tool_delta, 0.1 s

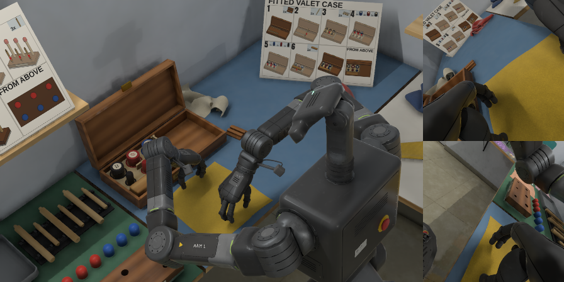R 9 1463 1220, 0 100 0, -69 0 -72, 55, tips 15 12 124, 24 81 126, 6 82 125, -10 40 66, -21 39 59. L -131 1462 1355, 0 100 -1, -69 -1 -73, 55, tips 15 -12 124, 24 -81 125, 7 -82 125, -10 -40 66, -21 -39 59. Base. Camera 1496, -3 69 72, 100 5 0

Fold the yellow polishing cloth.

R500500503t500500500i500500500m500500500r500500500l500500500 L500500502501499501501t500500500i500500500m500500500r500500501l500500500 B500500500
